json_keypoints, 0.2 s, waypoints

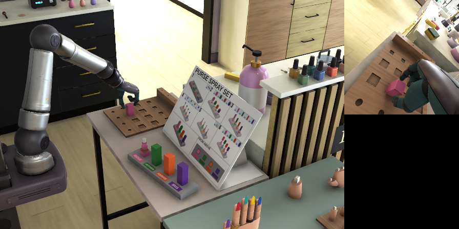R 527 263 62, 0 0 -100, 100 6 0, 25, tips 15 19 124, 15 74 125, 7 44 74, -10 41 66, -21 39 60. Base. Camera -84 -1344 1033, 39 76 -51, 89 -45 1
{"arm": {"points": [527.3, 262.7, 182.0, 504.4, 261.8, 62.1, 549.3, 264.5, 62.0], "thumb": [14.7, 19.1, 123.8], "index": [15.2, 74.5, 125.5], "middle": [6.7, 43.6, 73.9], "ring": [-9.5, 40.6, 65.5], "little": [-21.3, 39.4, 59.9]}, "base": [0.0, 0.0, 0.000]}

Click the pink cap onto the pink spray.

{"arm": {"points": [526.3, 263.4, 182.6, 506.3, 261.7, 62.5, 547.0, 264.6, 62.6], "thumb": [14.7, 23.1, 124.8], "index": [15.2, 69.5, 125.5], "middle": [6.7, 43.6, 74.0], "ring": [-9.6, 40.7, 64.1], "little": [-21.2, 39.1, 59.4]}, "base": [-0.4, 0.4, 0.000]}
